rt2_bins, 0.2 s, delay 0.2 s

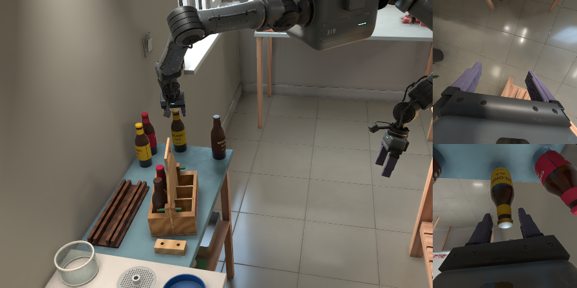R -266 -550 182, -42 20 -88, -42 -91 0, 56. L 378 -33 122, 6 -35 -94, -81 53 -25, 94. Camera 1255 -1038 1074, -76 33 -56, 43 90 -6

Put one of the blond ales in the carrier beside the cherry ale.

0 128 128 128 128 128 128 207 128 128 128 128 128 128 0
